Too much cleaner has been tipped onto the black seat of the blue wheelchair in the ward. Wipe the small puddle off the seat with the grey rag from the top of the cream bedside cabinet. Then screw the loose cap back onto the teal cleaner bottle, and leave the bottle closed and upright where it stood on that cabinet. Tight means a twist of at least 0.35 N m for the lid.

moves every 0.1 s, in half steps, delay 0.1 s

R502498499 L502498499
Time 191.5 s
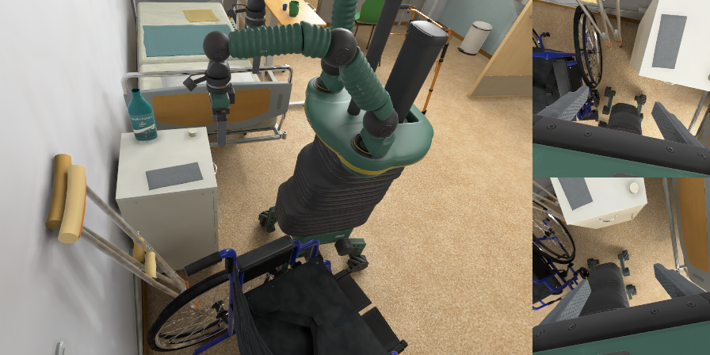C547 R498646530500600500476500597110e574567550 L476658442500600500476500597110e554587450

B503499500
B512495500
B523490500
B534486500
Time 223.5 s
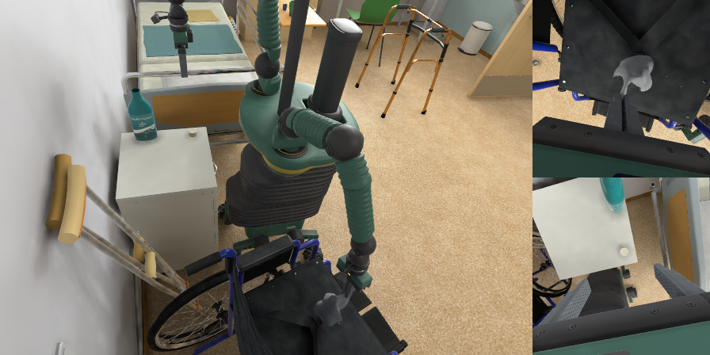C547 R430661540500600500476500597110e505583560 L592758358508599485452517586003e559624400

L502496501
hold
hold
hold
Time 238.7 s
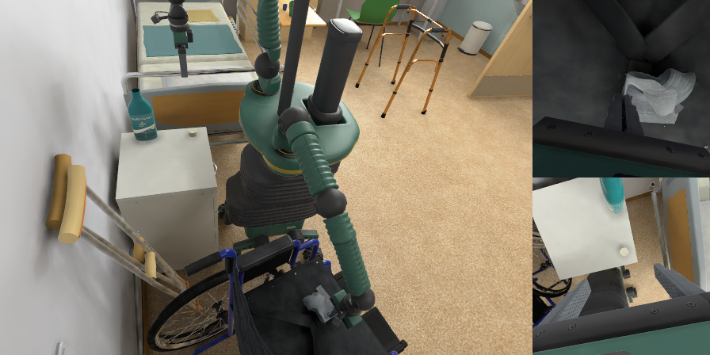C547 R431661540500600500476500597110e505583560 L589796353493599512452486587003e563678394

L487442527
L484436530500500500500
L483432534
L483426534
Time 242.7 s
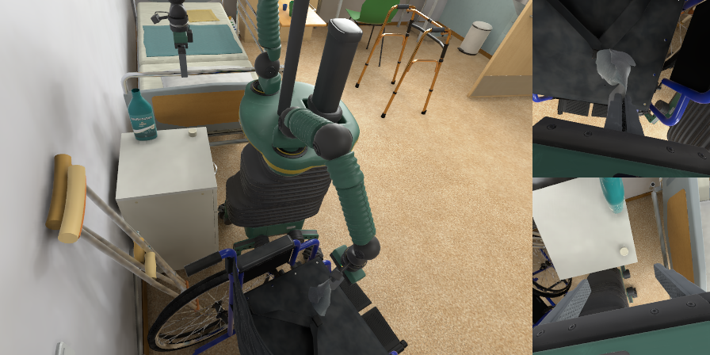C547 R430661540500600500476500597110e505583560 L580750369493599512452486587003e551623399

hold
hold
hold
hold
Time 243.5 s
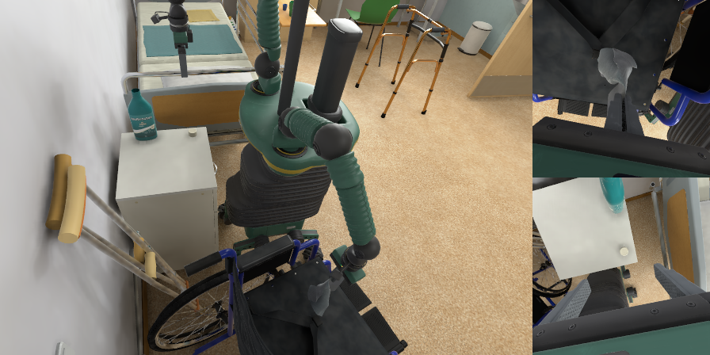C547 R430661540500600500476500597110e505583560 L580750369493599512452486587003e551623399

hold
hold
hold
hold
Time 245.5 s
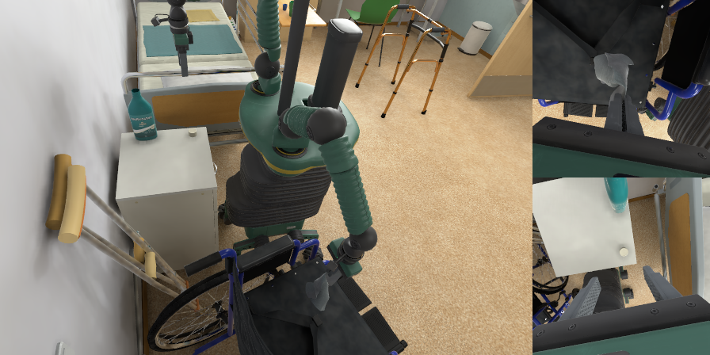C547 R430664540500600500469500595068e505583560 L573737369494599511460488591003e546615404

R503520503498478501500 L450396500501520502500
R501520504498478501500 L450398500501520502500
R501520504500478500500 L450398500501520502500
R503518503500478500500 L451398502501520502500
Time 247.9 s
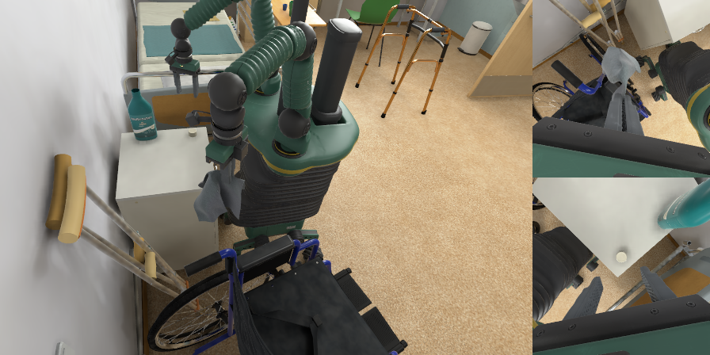C547 R432692542500600500403500525066e498585558 L485653389501600506547494588003e527585450

R503520503500478500500 L437542578499520502500
R503520503500478500500 L444548581499520502500
R503520503500478500500 L447550582499520502500
R501518504499478502500 L449552583499520502500
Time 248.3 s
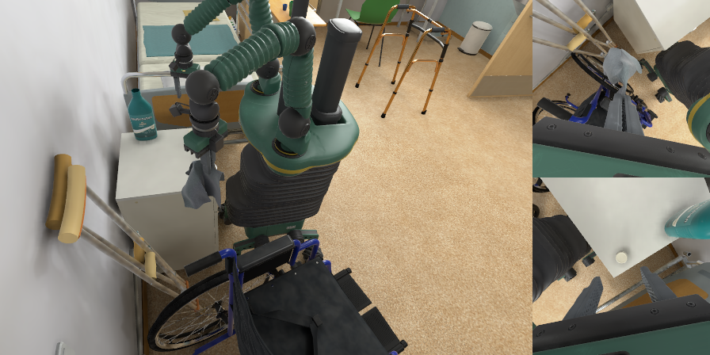C547 R432698542501600500400501507066e495585558 L470665408501600505562496579003e527584456

R501518504499478502500 L453552584498520501500
R503520503500478500500 L458552587498520501500
R502520501500478500500 L463552590499520502500
R502520501500478500500 L470554592499520502500
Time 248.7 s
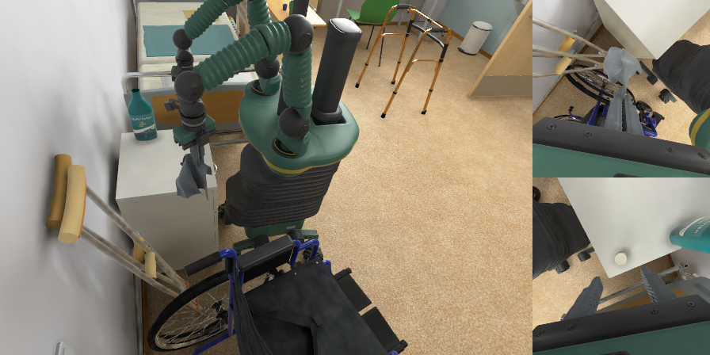C547 R432702543500600500400500492066e493586558 L461675424501600503571497570003e525584458

R503518503500478500500 L476552592499520502500
R503518503500478500500 L483552594501520502500
R503520503500478500500 L486552596501520502500
R502520501500478500500 L488552597500520500500
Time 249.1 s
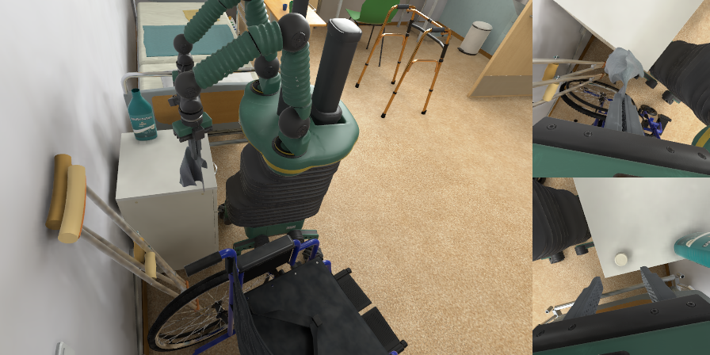C547 R432706543500600500403500476066e490587557 L456687443501600502581498559003e524584461

R502518501500476500500 L488552597498520501500
R502520501499476502500 L488552595499520502500
R502520501499478502500 L488552595501520502500
R502518501500480500500 L488552595501520502500
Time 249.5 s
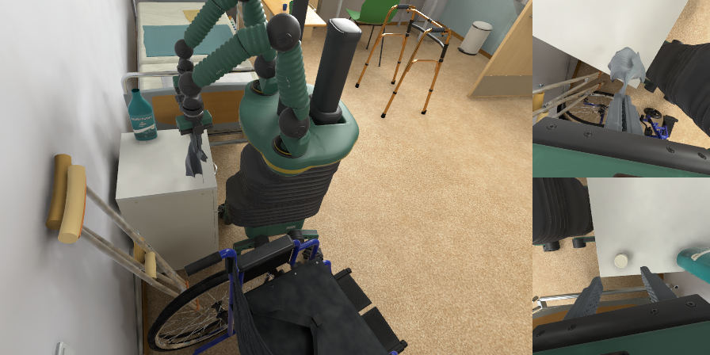C547 R432712543500600500409500458066e486588557 L453701466501600500590499545003e515586462

R502518501500478500500 L484554588499520502500
R502520501500478500500 L468558557501514502500
R502520501500478500500 L455558523501508502500
R502520499500478500500 L445556495
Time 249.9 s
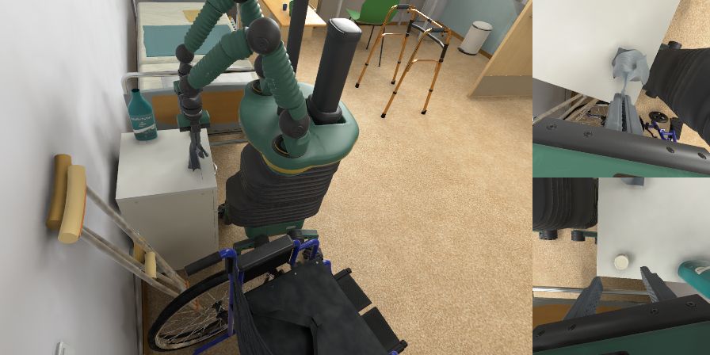C547 R433716544500600500416500445066e484589557 L448712479501600500594499535003e505590464

R502518499500478500500 L440554480
R502518499500478500500 L443550477
R502518501501478502500 L450546477
R502518501501478502500 L454544478
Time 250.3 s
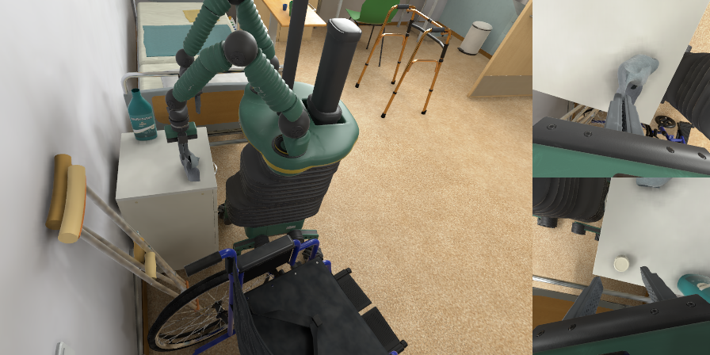C547 R432721544500600500428500430066e479591558 L434725476501600500594499534003e487601461

R504520499500478500500 L454542478
R502520499500478500500 L454542478
R502518499500478500500 L455544480
R502516499500478500500 L460540482
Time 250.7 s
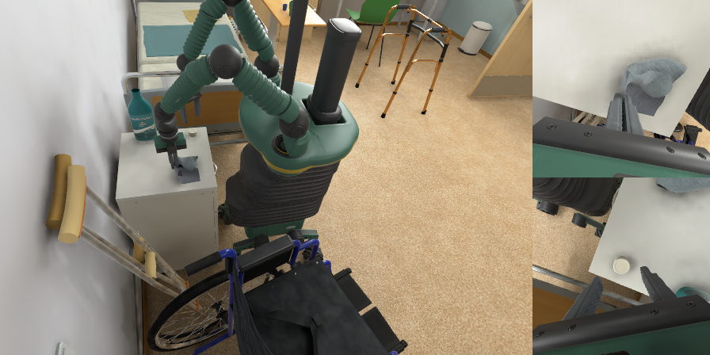C547 R432726544500600500439500421066e476593558 L425734472501600500594499535003e480608460

R502514499500482500500 L462536484
R502512499500486500500 L466532485
R502508499501490502500 L471528487
L483514492
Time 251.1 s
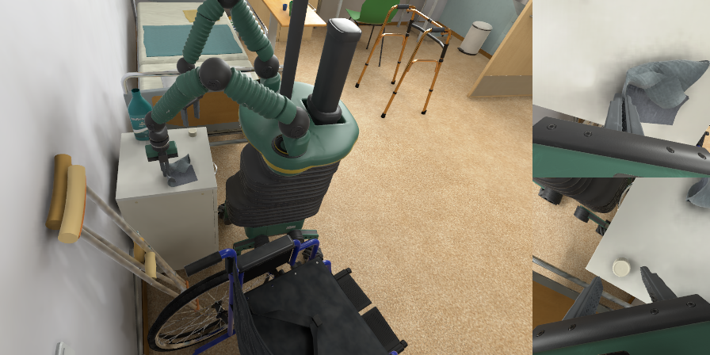C547 R432729544500600500449500414066e473595558 L417742469500600500594500535003e473618458

R502498501500498500500
L501498498
L502498499
hold
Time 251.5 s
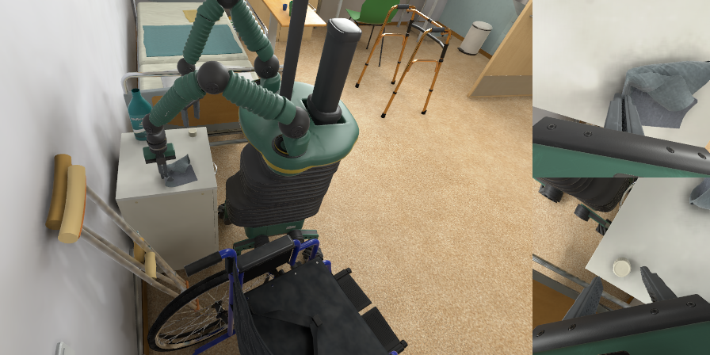C547 R433729544500600500451500413066e472595558 L416744468500600500594500535003e471621458

hold
R504496499
R504494499
hold
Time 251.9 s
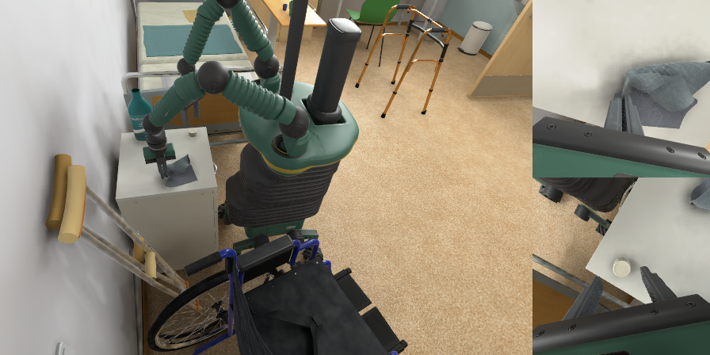C547 R433729544500600500451500413066e472595558 L416744468500600500594500535003e471620458

hold
hold
R499524498 L502498499500500500540
R499552498 L502498499500500500540
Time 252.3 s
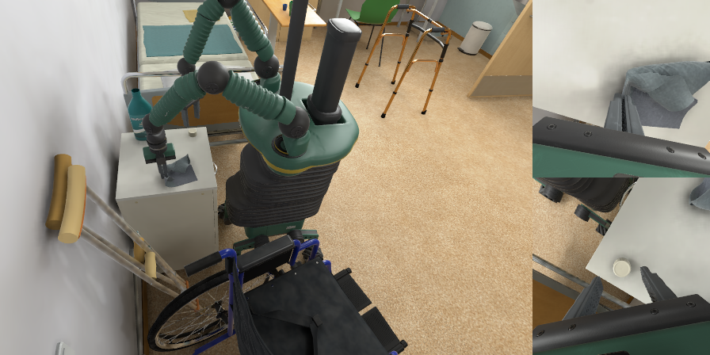C547 R433729544500600500451500413066e473595558 L416743468500600500594500535003e471620458

R498560499 L499498498500500500538
R500554500 L500498500
R502548499
R502540499499500502500
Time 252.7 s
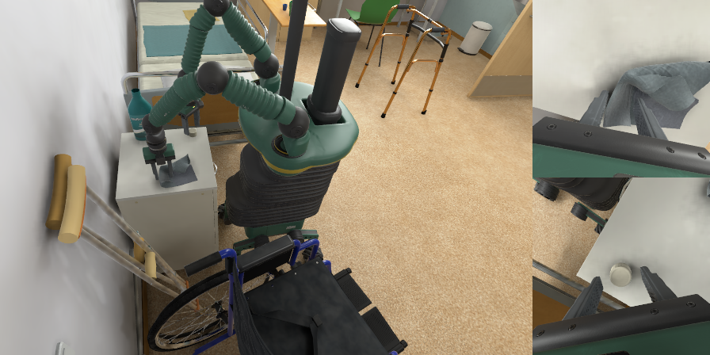C547 R432742543501600500451501413066e463602556 L416744468500600500594500535045e471621458

R502524499
hold
hold
hold
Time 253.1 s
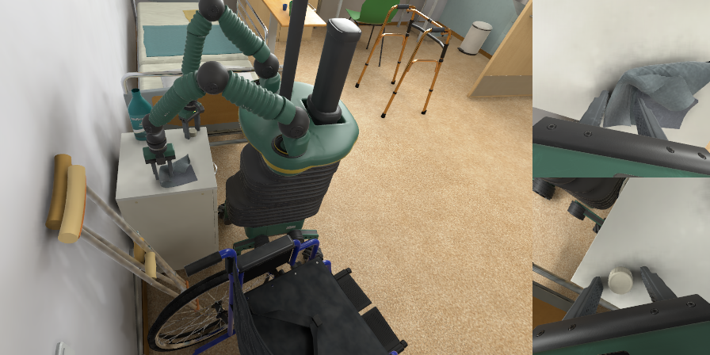C547 R432747543500600500451500413066e459606555 L416744468500600500594500535045e471621458

hold
hold
L501498498
hold
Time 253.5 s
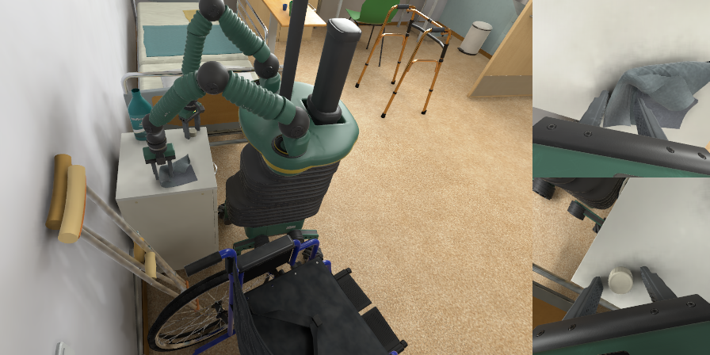C547 R432747543500600500451500413066e459606555 L416744468500600500594500535045e471621458

hold
hold
R502498499500500500460 L502466499500500500540
R502498499500500500460 L501438502500500500540
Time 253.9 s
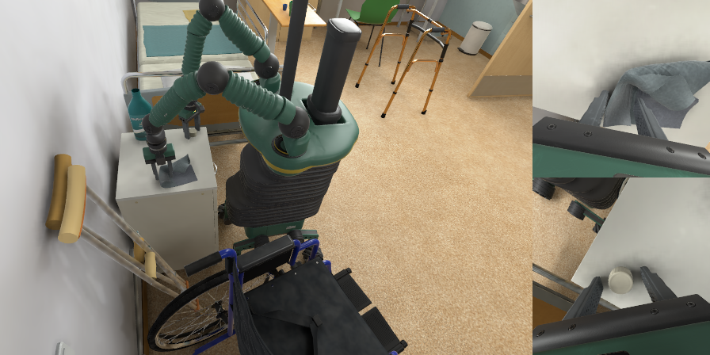C547 R432747543500600500451500413063e459606555 L416742468500600500594500535045e472619458

R502496499500500500460 L495426512507500502540
R502496501500500500460 L488432524514500504540
R502496499500500500490 L479450535523500508540
R502498499500500500490 L475470543532502510540
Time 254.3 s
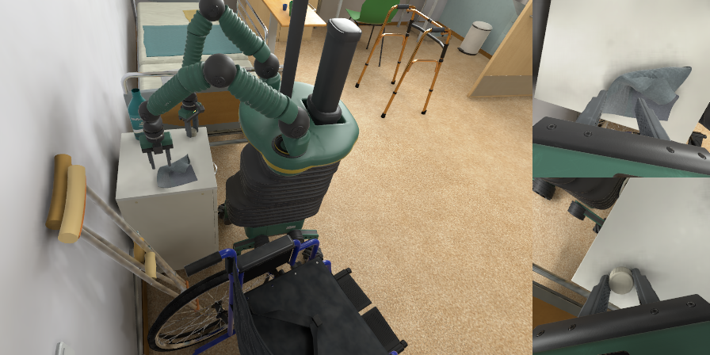C547 R432747544500600500451500413038e459606555 L414729472497600507594500535057e476614456

R500498500500500500490 L472482548537502512540
R500492500 L469484551537502512531
R502464499 L469484553535502513500
R502432499 L469484553535500513500
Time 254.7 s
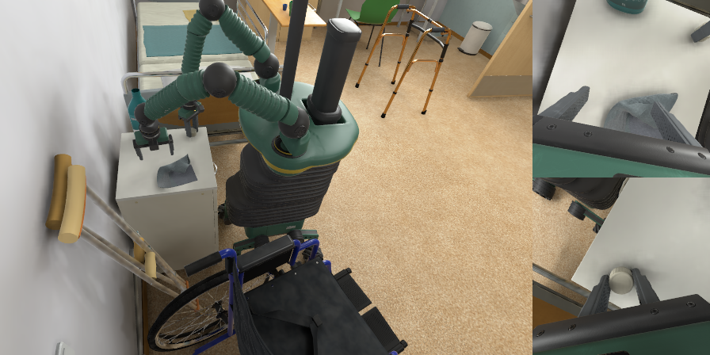C547 R432746543500600500451500413038e459606555 L407725482490595531594499533110e477615447

R502404499 L471482552537500512500
R504390501e577442515 L471480552537502514500
R504384501 L469480553537502514500
R502384499 L469480553537500512500
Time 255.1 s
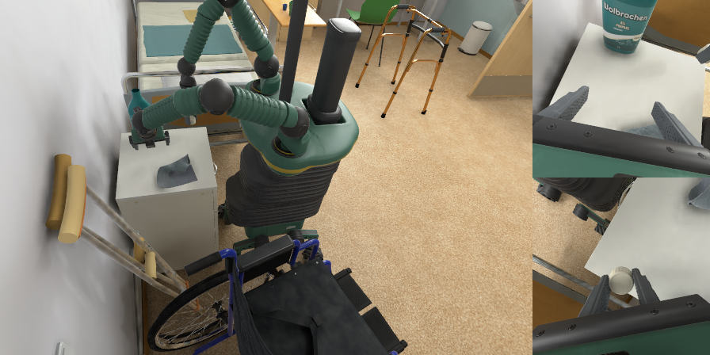C547 R432726544499600500451499413038e473595559 L400722493482582554595499532110e476623437

R500384500 L469480551537500512500
R495384497 L471480550537500512500
R481388493 L471480550537500514500
R463396488 L471480550537502514500
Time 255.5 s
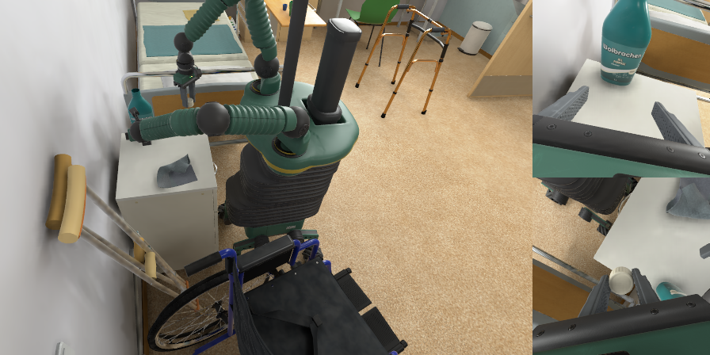C547 R431702543499600500451499413038e491586560 L394718504477564573595499531110e474635429

R438412478 L470480548535502513500
R417430472 L471480546534500511500
R404448469 L478484538528500511500
R397460467 L485488527521500508500
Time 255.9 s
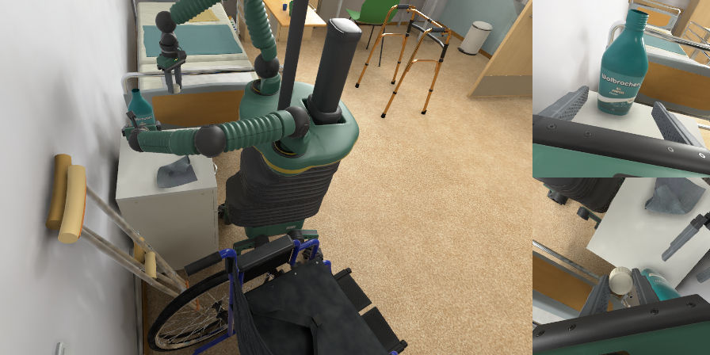C547 R417684538500600500451500413038e489587560 L387714514473542587595500530110e472653425

R394472466 L494492516512500505500
R396480465
R410488470 L502496501
R430496474
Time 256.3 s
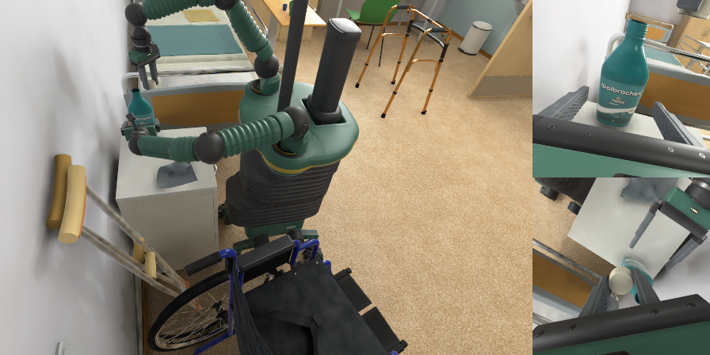C547 R393679531501600500451500413038e466599556 L386713516472534590595500530110e471660425

R461500486
hold
hold
R502496501
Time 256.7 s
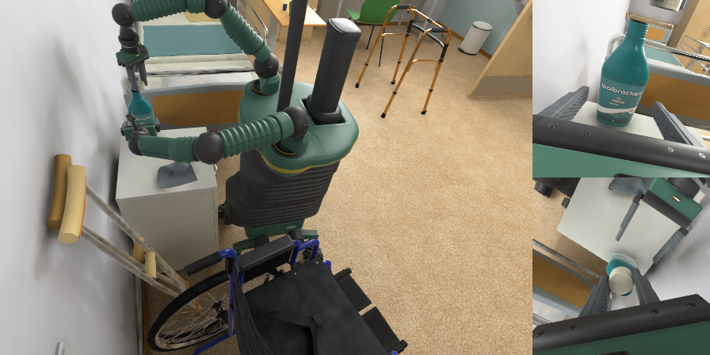C547 R388679529500600500451500413038e462603555 L386713516472534590595500530110e471660425

hold
L499500504
L494506523
L489512541
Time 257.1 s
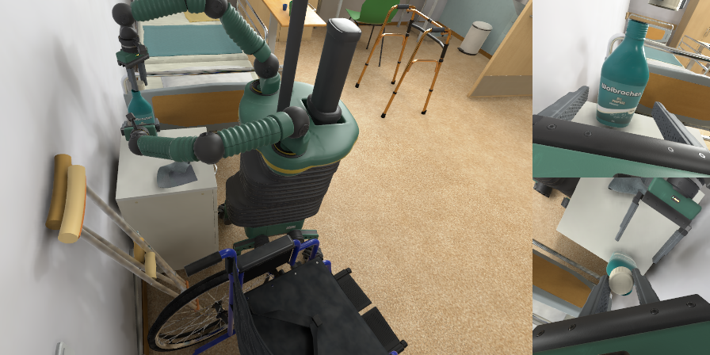C547 R388679529500600500451500413038e462603555 L385714517472534590595500530110e471660426

L486516552
L484518559
L482518561
L484520559502498499500
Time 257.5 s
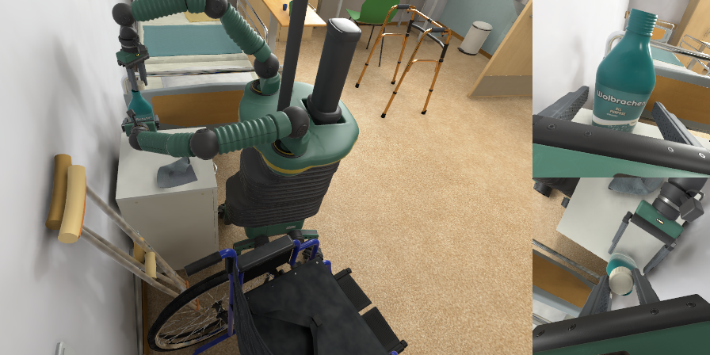C547 R388679529500600500451500413038e462603555 L381718530473534590596500529110e465665437

L486518552
L487514543
L493506525
L500500508
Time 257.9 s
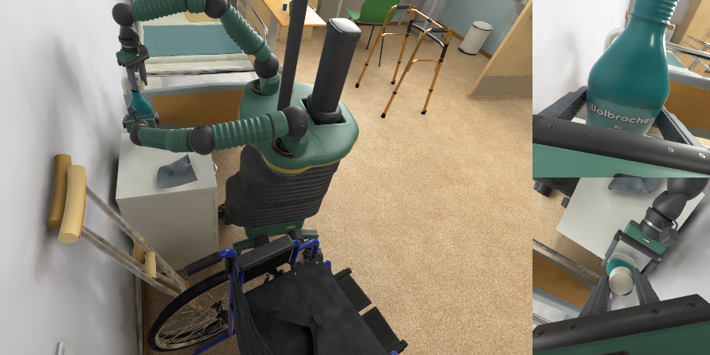C547 R388679529500600499451500413038e462603555 L378722539472534590595499530110e463669446

hold
hold
hold
hold
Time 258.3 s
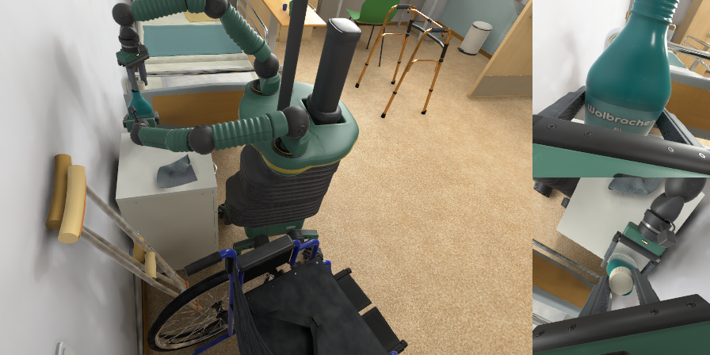C547 R388679529500600499451500413038e462603555 L378722539472534590595500530110e463669445

L502496499500500500460
L502496499500500500460
L504496499500500500460
L502496499500500500490
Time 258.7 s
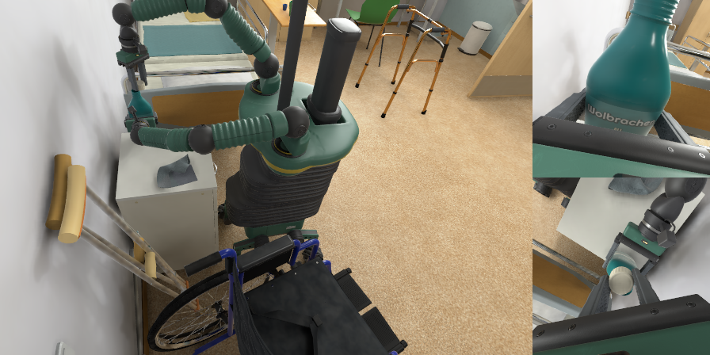C547 R388679529500600499451500413038e462603555 L378722539472534590595500530097e463669445

L502498499500500500490
L502498499500500500490
L502498499500500500490
hold
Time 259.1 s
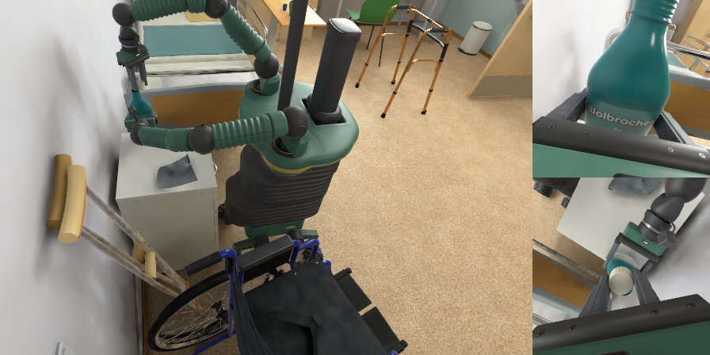C547 R388679529500600499451500413038e462603555 L378722539472534590595500530096e463669446

hold
hold
hold
R479506512
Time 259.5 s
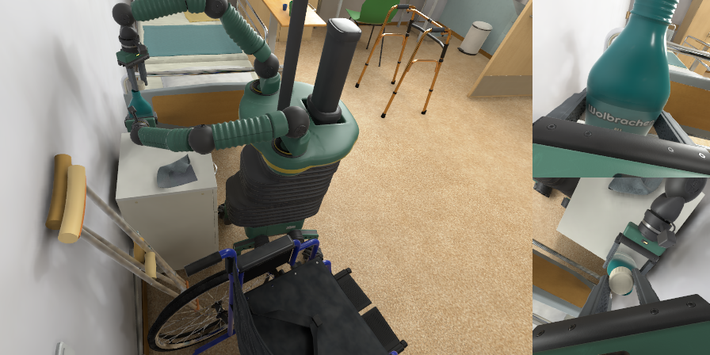C547 R388679529500600499451500413038e462603555 L378722539472534590595500530096e463669446

R459516524
R463524523
R479526512501500502500
R493524504
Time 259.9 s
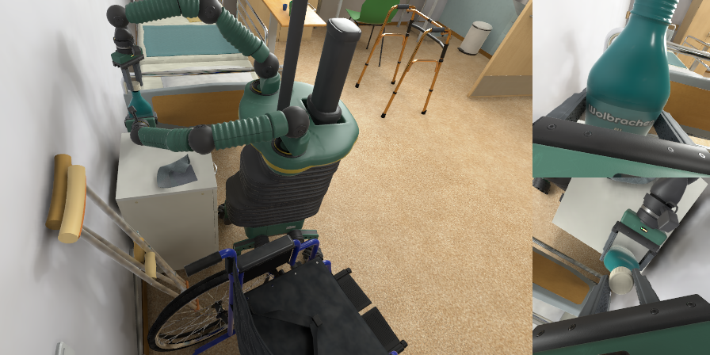C547 R381684533500600499451500413038e456609555 L378722539472534590595500530096e463669445

R500522500
R502522499
R502520499
hold
